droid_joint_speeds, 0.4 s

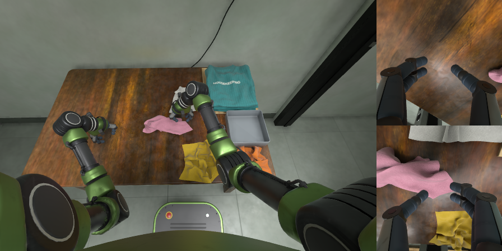R joints -20 24 76 38 -90 100, 582 34 85, 7 0 -100, 21 -98 1, 40, tips 0 -29 145, 12 28 146, -12 28 147. L joints 33 4 105 39 -97 100, 479 403 92, 8 9 -99, 60 -80 -2, 44, tips 0 31 146, 12 -30 147, -12 -30 147. Torso joints 621. Base. Head 0 60. Camera 100 2 859, 50 0 -87, 0 -100 0

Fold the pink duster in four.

[0.01, 0.02, -0.17, 0.00, -0.23, -0.31, 0.68, 0.000, 0.000, 0.000, 0.000, 0.000, 0.000, 0.000, 0.000, 0.000, 0.00, 0.00, 0.00, 0.00, 0.00, 0.00, 0.65, 0.000, 0.000, 0.000, 0.000, 0.000, 0.000, 0.000, 0.000, 0.000, 0.000, 0.000, 0.000, 0.000, 0.00, 0.00]
